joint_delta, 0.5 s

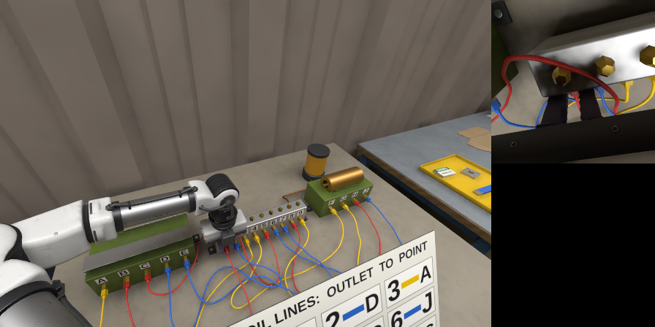R joints -46 97 98 128 -90 -79 -82, 605 -113 52, 1 0 -100, 0 -100 0, 15. Torso joints 673. Base. Camera 251 -32 628, 74 -30 -61, -37 -93 0

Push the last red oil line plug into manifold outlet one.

R496520477506469495502515 B500500500
